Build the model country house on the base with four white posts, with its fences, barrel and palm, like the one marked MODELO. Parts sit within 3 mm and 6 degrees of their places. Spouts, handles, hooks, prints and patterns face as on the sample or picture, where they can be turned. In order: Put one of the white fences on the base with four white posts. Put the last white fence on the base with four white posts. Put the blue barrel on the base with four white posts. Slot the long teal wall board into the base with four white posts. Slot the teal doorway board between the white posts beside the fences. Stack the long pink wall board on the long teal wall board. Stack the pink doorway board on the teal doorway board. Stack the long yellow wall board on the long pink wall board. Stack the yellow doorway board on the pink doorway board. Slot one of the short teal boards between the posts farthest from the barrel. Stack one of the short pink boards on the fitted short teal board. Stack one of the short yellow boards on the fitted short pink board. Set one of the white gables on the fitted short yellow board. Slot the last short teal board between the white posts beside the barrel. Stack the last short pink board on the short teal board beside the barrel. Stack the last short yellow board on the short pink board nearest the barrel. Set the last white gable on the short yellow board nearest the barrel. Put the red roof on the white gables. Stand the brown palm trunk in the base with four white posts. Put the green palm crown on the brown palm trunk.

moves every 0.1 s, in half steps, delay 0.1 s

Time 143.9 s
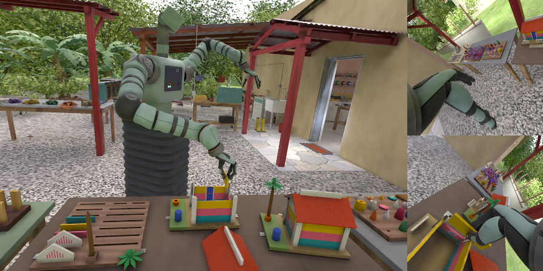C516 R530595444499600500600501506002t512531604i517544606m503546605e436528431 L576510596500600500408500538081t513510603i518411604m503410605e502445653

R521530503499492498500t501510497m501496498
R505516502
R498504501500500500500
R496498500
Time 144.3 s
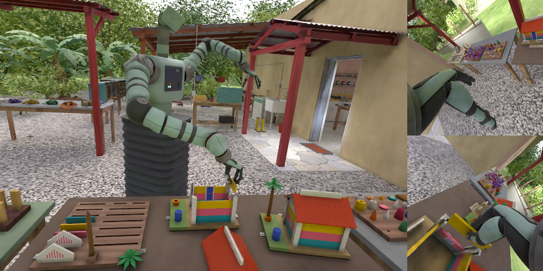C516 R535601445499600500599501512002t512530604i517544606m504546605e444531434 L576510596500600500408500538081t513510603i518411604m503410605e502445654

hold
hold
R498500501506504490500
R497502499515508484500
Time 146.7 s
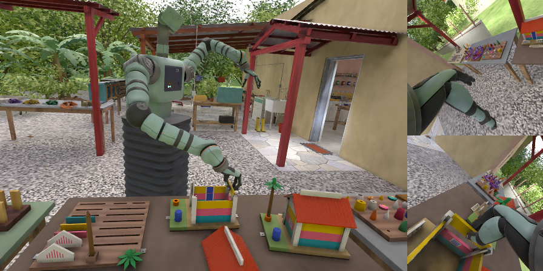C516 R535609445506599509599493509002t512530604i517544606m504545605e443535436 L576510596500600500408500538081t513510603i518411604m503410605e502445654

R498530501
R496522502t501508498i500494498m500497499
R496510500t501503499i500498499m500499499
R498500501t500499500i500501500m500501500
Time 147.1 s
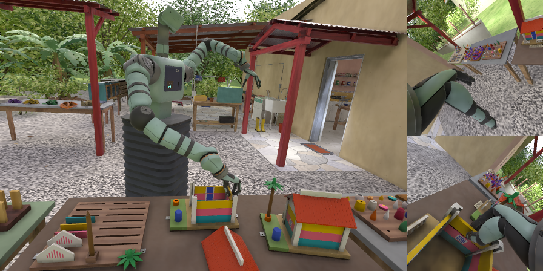C516 R535615445505599509599494509003t512530604i517545606m504546605e445539440 L576510596500600500408500538081t513510603i518411604m503410605e502445654

R498496501t500498500m500501500
Rt500498500i500502500m500502500
Rt500498500i500502500m500503500
Rt500495500i499507499m500506500
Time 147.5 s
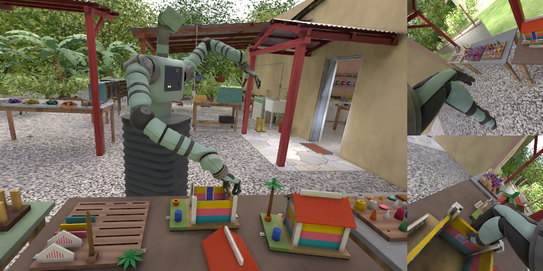C516 R535615445505599509599494509006t512528604i517547606m504547605e445539440 L576510596500600500408500538081t513510603i518411604m503410605e502445654

Ri500508499m500506500
Rt500498500
Rt501501500i501502500m500501500
R498482501t501500500i501501500m500502500
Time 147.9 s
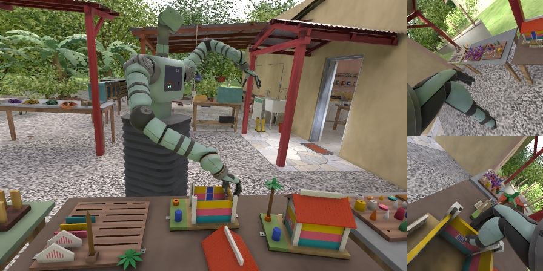C516 R535615445505599509599494509017t512525604i517554605m504554605e445539440 L576510596500600500408500538081t513510603i518411604m503410605e502445654

R498462501
R488450497500510500500t500499500
R472450491499524503500
R448458483499532503500
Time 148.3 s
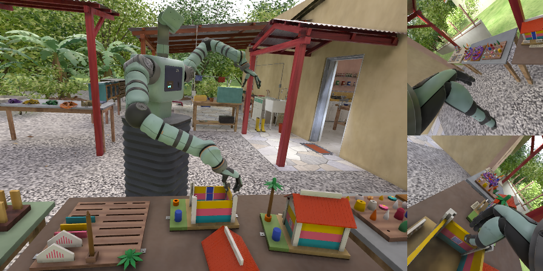C516 R533608444505599509600494503018t513524604i518554605m504555605e442535436 L576510596500600500408500538081t513510603i518411604m503410605e502445654

R425466473500532500500
R409474468500528500500
R404484466499524503500
R404490466501522502500
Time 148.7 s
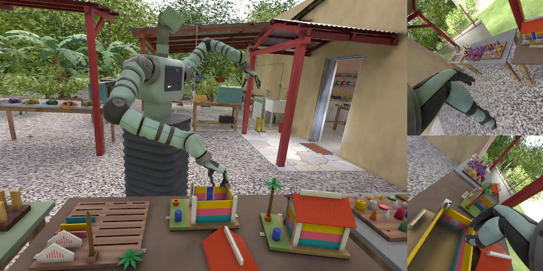C516 R516601438506600506598495481018t513524604i518554605m504555605e425532432 L576510596500600500408500538081t513510603i518411604m503410605e502445654

R403492464501522502500
R403494464499524503500
R404496466499524503500
R402496467501524502500
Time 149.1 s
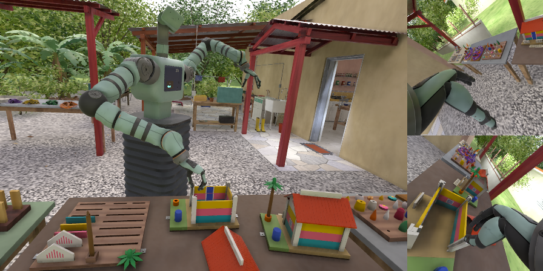C516 R493600429506600505592497462018t513524604i518554605m504555605e402525432 L576510596500600500408500538081t513510603i518411604m503410605e502445653

R404496466501526502500
R404498466499526503500
R404498466499526503500
R404500466499528503500
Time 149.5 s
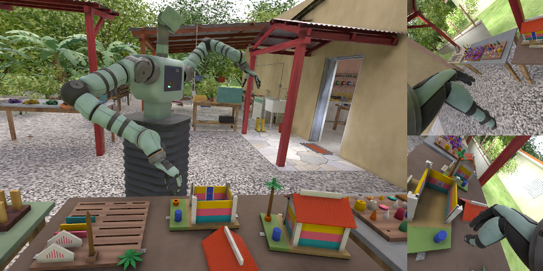C516 R471599421505600504583498444018t513524604i518554605m504555605e387518436 L576510596500600500408500538081t513510603i518411604m503410605e503445653

R404502466499528503500
R406504465499528503500
R406504465497528504500
R404506466497530504500
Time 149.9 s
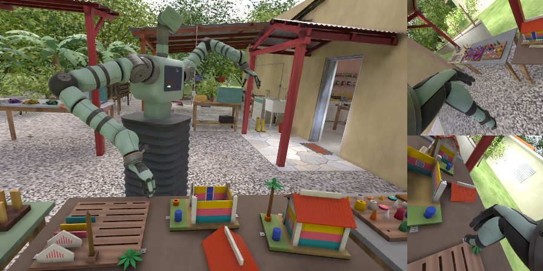C516 R450600413504600503569499428018t513524604i518554605m504555605e374513443 L576510596500600500408500538081t513510603i518411604m503410605e503445653

R404508466499532503500
R406510465499532503500
R409512466497532504500
R409516468497532504500e472502531
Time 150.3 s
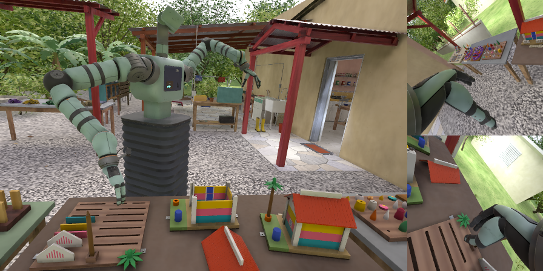C516 R429603405503600501550500413018t513524604i518554605m504555605e365513451 L575510596500600500408500538081t513510603i518411604m503410605e502445653

R407518467499530503500e482502522
R409520466499526503500
R411522467499524503500
R412526469499524503500
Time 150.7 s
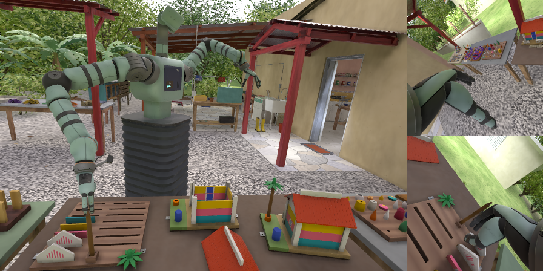C516 R409608397502600501531500405018t513524604i518554605m504555605e362513455 L575510596500600500408500538081t513510603i518411604m503410605e503444653

R417530469499528503500
R436534477499526503500
R465534488499516503500
R484524494499508503500
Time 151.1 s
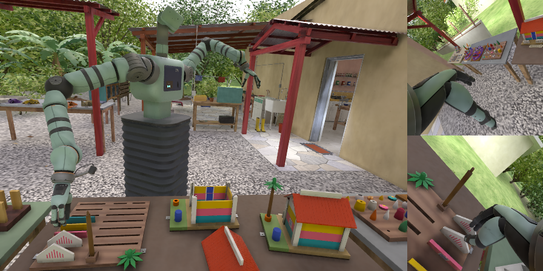C516 R395615392501600501515500401018t513524604i518554605m504555605e362518457 L575510596500600500408500538081t513510603i518411604m503410605e503444653

R495508498499504503500
hold
hold
R503496501
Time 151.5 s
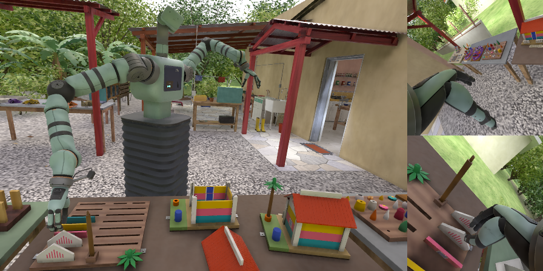C516 R394618392500600500512500401018t513524604i518554605m504555605e363521458 L575510596500600500408500538081t513510603i518411604m503410605e503444653

hold
R502508499
R503526501
R501534502t500505500i500496500m500495500
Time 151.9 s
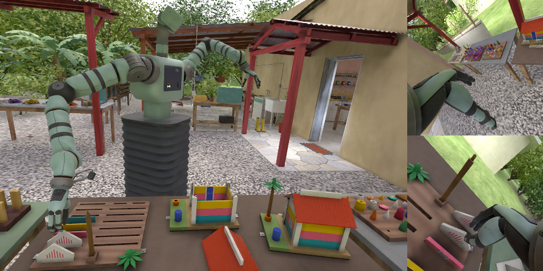C516 R394619391500600500512500401018t513524604i518554605m504555605e363522458 L575510596500600500408500538081t513510603i518411604m503410605e503444653

R501534502
R503524501i500495500
R501512502t500504500i500495500m499495500
Rt500504500i500495500m499495500
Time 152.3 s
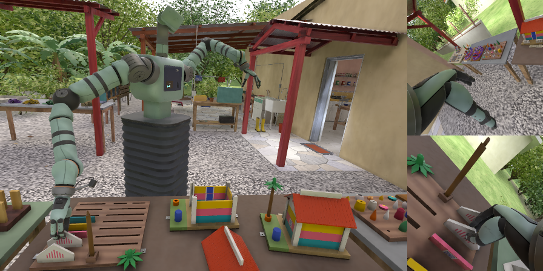C516 R394627392500600500512500401008t513529604i518549605m504550605e367529459 L575510596500600500408500538081t513510603i518411604m503410605e503444653

Rt500504500i500495500m500495500
Rt500501500i500495500m500495500
Rt500503499i500498499m500499499
Rt501508497i499496498m500499498
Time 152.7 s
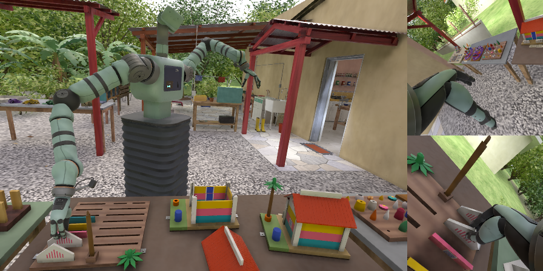C516 R394626392500600500512500401004t513529605i518545606m503546606e367529459 L575510596500600500408500538081t513510603i518411604m503410605e503444653

Rt501513495i499495497m500498498
R501496502
R501492502i500493497m501496498
R501480502t501510497
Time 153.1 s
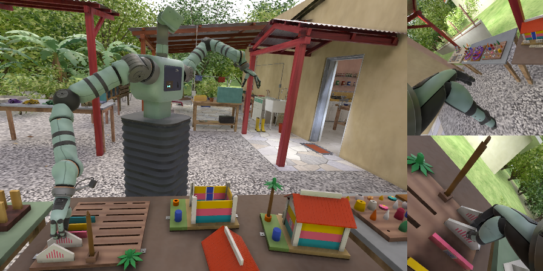C516 R394626392500600500512500401002t513532604i517546605m503547605e367529459 L575510596500600500408500538081t513510603i518411604m503410605e503444653

R500464500
R511456504500490500500
R525458510500478500500
R546460518500472500500
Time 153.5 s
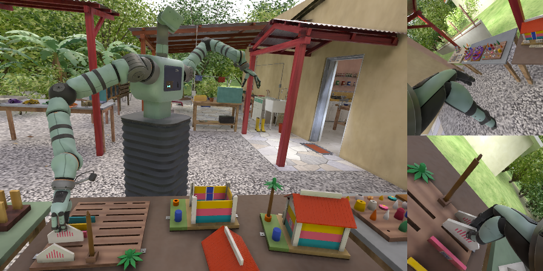C516 R397618393499600500520500402002t513532604i518546605m504547605e363522458 L575510596500600500408500538081t513510603i518411604m503410605e503444653

R570454527500472500500
R584452533502474499500e501462479
R589454533502478499500e507468477
R591454534500476500500e512474474
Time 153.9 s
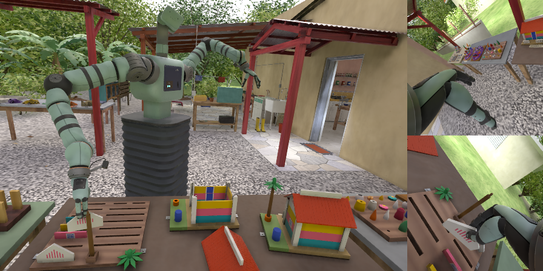C516 R414609399499600500539500408002t513532604i518546605m504547605e363514454 L575510596500600500408500538081t513510603i518411604m503410605e503444653

R591456534500470500500e520470466
R591460534502468499500
R592462536502466499500
R592464536502466499500
